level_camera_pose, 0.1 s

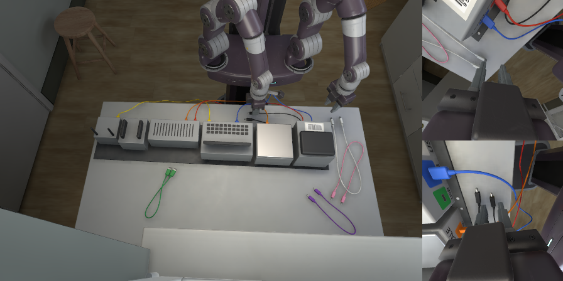R 170 1100 640, 0 100 0, -6 0 100, 25. L 473 1024 610, -1 100 0, -45 0 89, 30. Base. Camera 1139, -2 91 41, 100 2 0
R543775410500600500494500600025 L618756402499600500455500589030 B500500500

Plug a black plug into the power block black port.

R543777410501600500494500600025
